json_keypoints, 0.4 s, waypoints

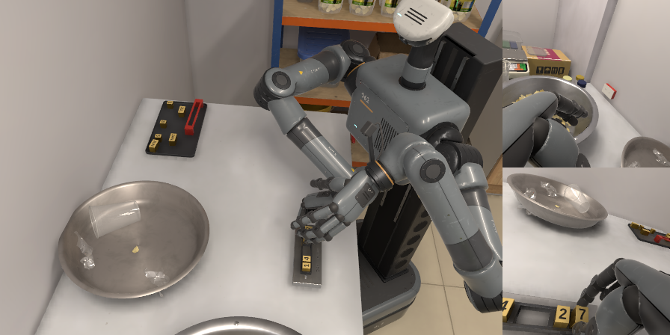R 344 64 58, 23 20 -95, 64 -77 0, 6, tips 16 31 123, 25 62 125, 6 45 64, -14 43 56. L 479 221 417, 53 -57 -62, -70 -71 6, 96, tips 17 13 122, 29 -106 123, 6 -107 125, -18 -107 121. Base. Camera 815 662 1109, -29 -62 -73, -91 41 1
{"right": {"points": [316.0, 40.9, 172.4, 335.2, 74.5, 58.1, 351.9, 54.3, 58.0], "thumb": [16.5, 30.6, 122.9], "index": [24.9, 61.9, 124.7], "middle": [5.6, 44.7, 63.8], "ring": [-13.5, 42.6, 56.3]}, "left": {"points": [415.7, 289.5, 491.6, 438.8, 179.5, 420.1, 520.1, 262.0, 413.5], "thumb": [16.8, 12.6, 122.0], "index": [29.1, -106.0, 123.5], "middle": [5.6, -106.9, 124.6], "ring": [-18.0, -107.0, 121.0]}, "base": [0.0, 0.0, 0.000]}

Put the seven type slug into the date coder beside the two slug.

{"right": {"points": [329.6, 44.8, 167.3, 340.8, 73.2, 50.9, 353.5, 57.8, 50.0], "thumb": [21.9, 49.7, 116.8], "index": [22.9, 42.0, 116.6], "middle": [5.6, 44.3, 64.0], "ring": [-13.4, 42.6, 56.2]}, "left": {"points": [415.4, 289.6, 491.7, 438.5, 179.6, 420.2, 519.8, 262.0, 413.6]}}
